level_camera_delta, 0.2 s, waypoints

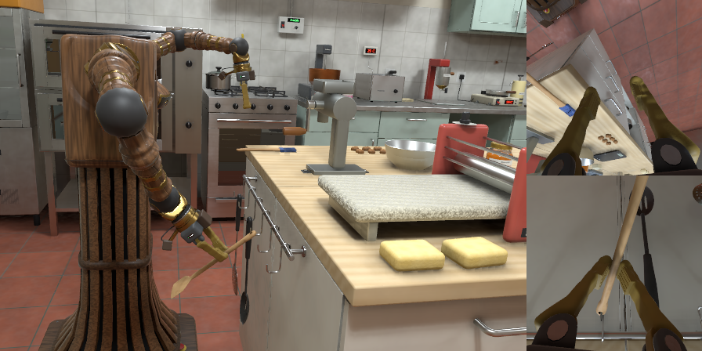R -81 508 1073, 68 73 13, 0 -18 98, 10. L -53 201 1757, 18 98 1, -2 0 100, 46. Camera 1199, 1 27 96, 100 -5 0

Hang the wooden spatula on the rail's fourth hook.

R540530495494488443490 L500501500500499500500
